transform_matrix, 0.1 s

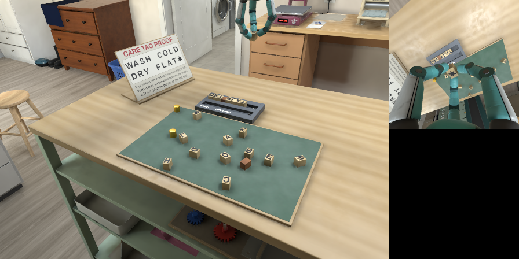R 708 -183 273, 7 -2 -100, -87 -49 -5, 23, tips 0 -22 152, 14 8 150, -18 11 152. Base. Camera -90 -481 494, 69 46 -55, 52 -85 -6
matrix: 0.487 -0.871 0.066 0.708 -0.872 -0.490 -0.024 -0.183 0.053 -0.046 -0.998 0.273; gripper: 0.023; thumb: 0.000 -0.022 0.152; index: 0.014 0.008 0.150; middle: -0.018 0.011 0.152
base: 0.000 0.000 0.000

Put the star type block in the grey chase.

matrix: 0.487 -0.871 0.066 0.708 -0.872 -0.490 -0.024 -0.183 0.053 -0.046 -0.998 0.263; gripper: 0.008; thumb: 0.000 -0.019 0.150; middle: -0.014 0.007 0.150
